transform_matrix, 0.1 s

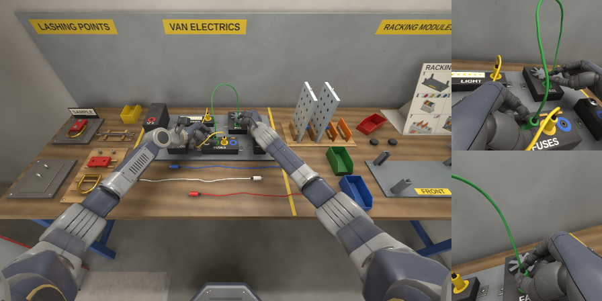R 760 -58 73, 51 64 -58, 85 -49 21, 0, tips 21 40 123, 18 63 127, 7 45 62, -11 43 56, -22 42 51. L 650 49 67, 2 -77 -64, -100 -1 -3, 3, tips 19 -34 124, 17 -58 126, 7 -45 63, -10 -43 56, -22 -41 51. Base. Head 0 49. Camera 106 0 613, 66 0 -75, 0 -100 0
right matrix: 0.149 0.848 0.509 0.760 0.596 -0.488 0.638 -0.058 0.789 0.208 -0.578 0.073; gripper: 0.000; thumb: 0.021 0.040 0.123; index: 0.018 0.063 0.127; middle: 0.007 0.045 0.062; ring: -0.011 0.043 0.056; little: -0.022 0.042 0.051
left matrix: -0.018 -1.000 0.024 0.650 -0.637 -0.007 -0.771 0.049 0.771 -0.029 -0.637 0.067; gripper: 0.003; thumb: 0.019 -0.034 0.124; index: 0.017 -0.058 0.126; middle: 0.007 -0.045 0.063; ring: -0.010 -0.043 0.056; little: -0.022 -0.041 0.051
base: 0.000 0.000 0.000
head: 0.000 0.848

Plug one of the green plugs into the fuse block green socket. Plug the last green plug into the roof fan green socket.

right matrix: 0.184 0.852 0.490 0.758 0.606 -0.491 0.626 -0.058 0.774 0.181 -0.607 0.050; thumb: 0.016 0.044 0.121; index: 0.018 0.048 0.122; middle: 0.007 0.045 0.063; ring: -0.010 0.043 0.056; little: -0.021 0.041 0.051
left matrix: -0.009 -1.000 0.009 0.649 -0.646 0.000 -0.764 0.048 0.764 -0.013 -0.645 0.055; gripper: 0.000; thumb: 0.018 -0.061 0.113; index: 0.022 -0.029 0.112
head: 0.001 0.848
